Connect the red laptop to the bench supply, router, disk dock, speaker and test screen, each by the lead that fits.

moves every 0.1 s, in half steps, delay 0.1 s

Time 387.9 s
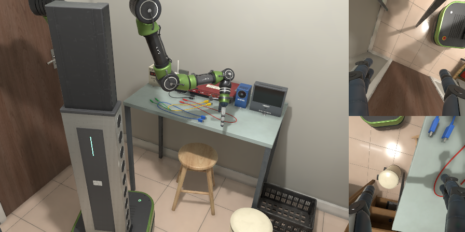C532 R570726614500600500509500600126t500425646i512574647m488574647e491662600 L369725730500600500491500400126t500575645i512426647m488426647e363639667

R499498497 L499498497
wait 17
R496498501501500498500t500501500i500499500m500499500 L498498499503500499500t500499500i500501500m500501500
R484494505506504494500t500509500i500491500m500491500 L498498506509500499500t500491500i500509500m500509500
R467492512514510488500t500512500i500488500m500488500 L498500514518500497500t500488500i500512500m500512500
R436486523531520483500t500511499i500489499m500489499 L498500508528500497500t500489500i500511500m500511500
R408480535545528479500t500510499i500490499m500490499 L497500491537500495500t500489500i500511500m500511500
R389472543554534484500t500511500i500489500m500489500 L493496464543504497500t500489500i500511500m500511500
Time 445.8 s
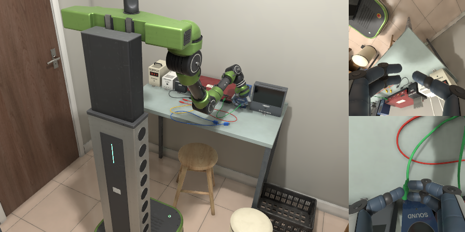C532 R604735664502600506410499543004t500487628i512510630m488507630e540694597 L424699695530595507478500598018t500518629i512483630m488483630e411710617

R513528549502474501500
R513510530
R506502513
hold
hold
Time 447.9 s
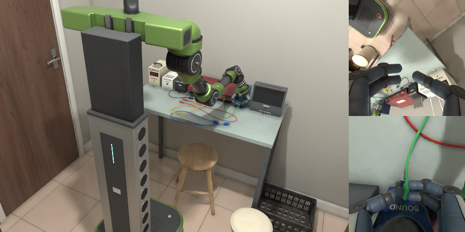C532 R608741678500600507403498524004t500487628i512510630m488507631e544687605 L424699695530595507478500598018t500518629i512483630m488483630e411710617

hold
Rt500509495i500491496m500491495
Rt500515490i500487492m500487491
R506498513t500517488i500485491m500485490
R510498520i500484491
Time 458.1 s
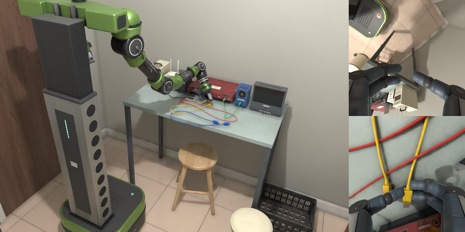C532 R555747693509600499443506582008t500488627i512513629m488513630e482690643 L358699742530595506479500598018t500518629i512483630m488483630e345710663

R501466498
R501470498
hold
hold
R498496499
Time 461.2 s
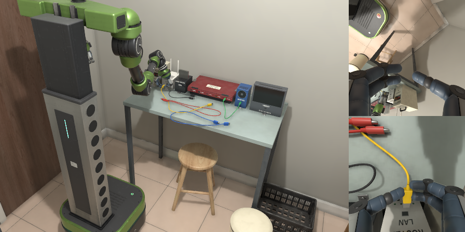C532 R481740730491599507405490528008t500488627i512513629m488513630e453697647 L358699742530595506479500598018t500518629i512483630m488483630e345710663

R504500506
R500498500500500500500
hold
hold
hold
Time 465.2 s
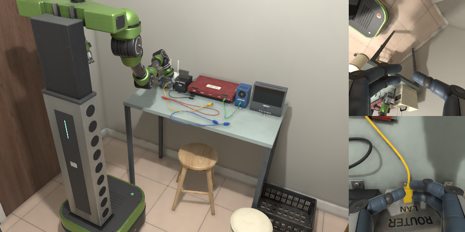C532 R486741738490599508405488528006t500490626i512512629m488514630e456691655 L358699742530595507479500598018t500518629i512483630m488483630e345710663

hold
hold
hold
hold
hold
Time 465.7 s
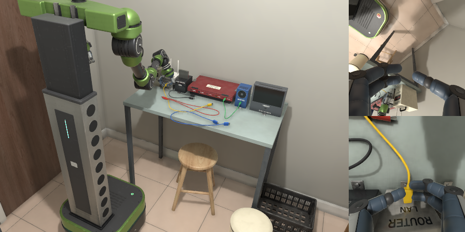C532 R486741738490599508405488528006t500490626i512512629m488514630e456692655 L358699742530595506479500598018t500518629i512483630m488483630e345710663

R501498498t500516489
R501494496t500512493i500490495m500488494
R499472491501500498500t500503499i500496499m500495498
R500446481501502498500t500496502i500501501m500499500
R521434461501512498500t500496502i500502502m500500499
R553438442501522496500t500496502
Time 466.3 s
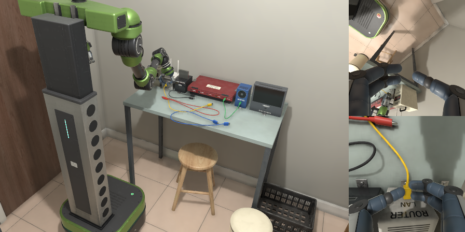C532 R486738737491599508405489528007t500488628i512512629m488513631e456692654 L358699742530595506479500598018t500518629i512483630m488483630e345710663

R583464428499530496500t500498501m500501500
R601482424497534497500i500501500
R610494422497534497500
R614498422497534497500
R612500421497534495500
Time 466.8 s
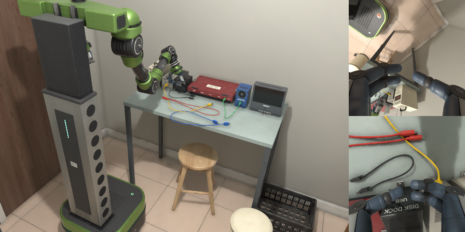C532 R505730722495599509413491549012t500485630i512514631m488514630e461695648 L358699742530595506479500598018t500518629i512483630m488483630e345710663

R612498421497534495500
R612500421497534495500
R612498421497534495500
R612500421497534495500
R612498421496534494500
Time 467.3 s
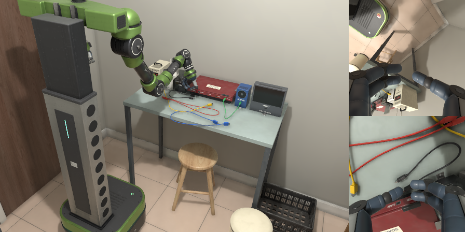C532 R529730706500600508428495569012t500485630i512514631m488514630e470695643 L358699742530595506479500598018t500518629i512483630m488483630e345710663

R612498421495534496500
R610502422495534496500
R604518427497534497500
R591536435497532495500
R564552454497524497500
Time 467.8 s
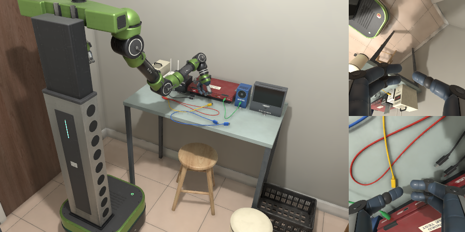C532 R553732690504600504448498585012t500485630i512514631m488514630e482692641 L358699742530595506479500598018t500518629i512483630m488483630e345710663

R534556473499516497500
R512540489
hold
R498504499
hold
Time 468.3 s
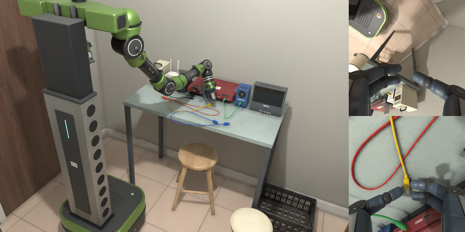C532 R559741685505600503456500590012t500485630i512514631m488514630e486690639 L358699742530595506479500598018t500518629i512483630m488483630e345710663

hold
hold
R496516507486500491500
R491532514471500484500
R491538514463500479500
R493530508464500482500
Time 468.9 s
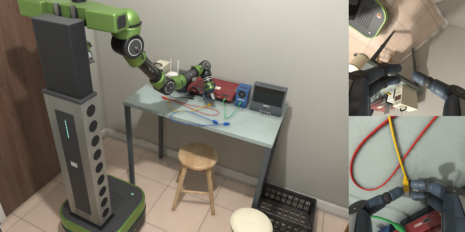C532 R559743686509600497456507590012t500485630i512514631m488514630e486689642 L358699742530595506479500598018t500518629i512483630m488483630e345710663

R497516501475500487500
R499508497
R501506492
R505506485
R506508481
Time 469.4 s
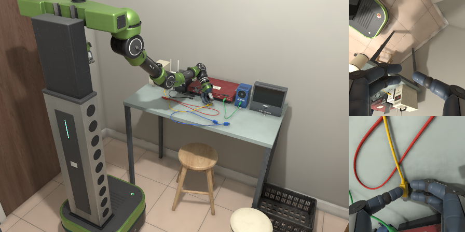C532 R559747687518596480458526587012t500485629i512514631m488514630e486685648 L358699742530595506479500598018t500518629i512483630m488483630e345710663

R506508481
R506508483
R505508485
R502508486508500502500t500500502
R502508488516500508500t500500501
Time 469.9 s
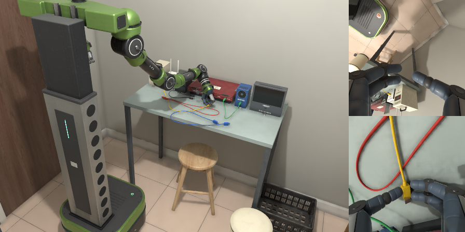C532 R560748684518596479458526587012t500485629i512514631m488514630e486686646 L358699742530595506479500598018t500518629i512483630m488483630e345710663

R502508488527500513500i500499500m500500501
R501508490532500517500t500501500
R501508492525498513500
R500510494t500502499
hold
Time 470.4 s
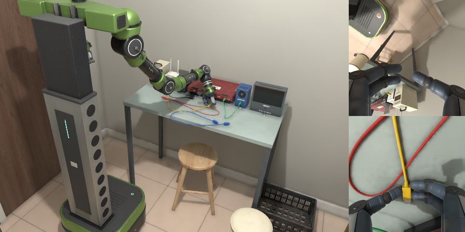C532 R561749683511599494456510589013t500484631i512514630m488514631e486690640 L358699742530595506479500598018t500518629i512483630m488483630e345710663

hold
Rt500504498i500498499m500497498
Rt500507496i500495498m500494497
Rt500510494i500493497m500492496
R499506497502500501500t500509495
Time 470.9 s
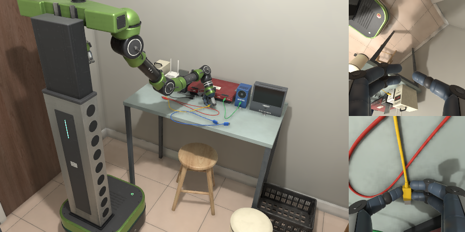C532 R561749683509600498456506589010t500486629i512514629m488514630e486690640 L358699742530595506479500598018t500518629i512483630m488483630e345710663

R499502496t500508496
R499494496
R499486496
R499478497
R499470497
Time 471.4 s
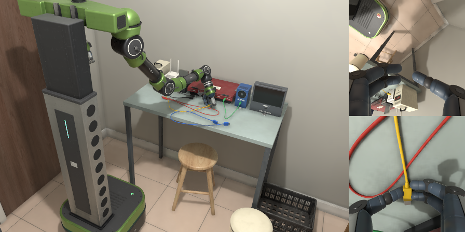C532 R561749682509600498455506589009t500487628i512514630m488513630e486691639 L358699742530595506479500598018t500518629i512483630m488483630e345710663

R496468499
R496466499t500504499i500495498m500495498
R498466499
R499470497m500495497
hold
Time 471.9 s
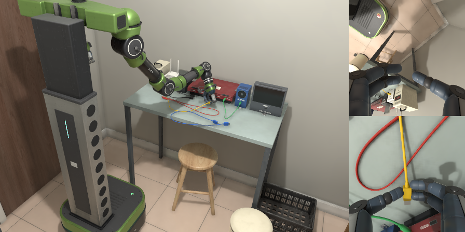C532 R561742682509600498456506589010t500486629i512514630m488513631e485691639 L358699742530595506479500598018t500518629i512483630m488483630e345710663

R499490497
hold
hold
hold
R483480507502488501500
